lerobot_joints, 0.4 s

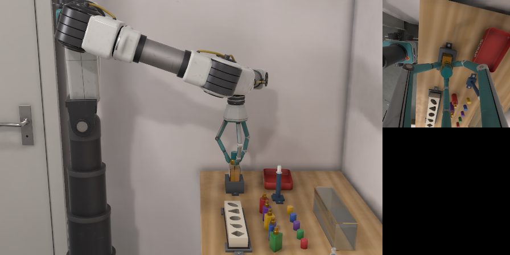R joints 71 11 -90 74 -108 82 -88, 501 89 105, 0 0 -100, 90 -44 0, 26, tips 0 -19 199, 19 10 198, -15 9 198. Torso joints 497. Base. Camera 154 -1586 684, 11 96 -26, 99 -12 0
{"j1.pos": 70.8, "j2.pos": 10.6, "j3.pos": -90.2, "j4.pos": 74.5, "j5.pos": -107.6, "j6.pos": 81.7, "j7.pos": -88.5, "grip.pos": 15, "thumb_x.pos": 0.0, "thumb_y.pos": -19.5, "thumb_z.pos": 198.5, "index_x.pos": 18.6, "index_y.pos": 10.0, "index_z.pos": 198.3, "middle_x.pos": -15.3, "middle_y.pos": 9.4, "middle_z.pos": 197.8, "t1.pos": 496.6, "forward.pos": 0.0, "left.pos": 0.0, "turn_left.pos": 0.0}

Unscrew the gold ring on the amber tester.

{"j1.pos": 73.6, "j2.pos": 10.5, "j3.pos": -94.5, "j4.pos": 74.6, "j5.pos": -104.2, "j6.pos": 78.7, "j7.pos": -144.1, "grip.pos": 6, "thumb_x.pos": 0.0, "thumb_y.pos": -10.3, "thumb_z.pos": 196.1, "index_x.pos": 4.9, "index_y.pos": -1.5, "index_z.pos": 192.8, "middle_x.pos": -4.1, "middle_y.pos": 6.1, "middle_z.pos": 194.2, "t1.pos": 496.6, "forward.pos": 0.2, "left.pos": 0.2, "turn_left.pos": 0.0}
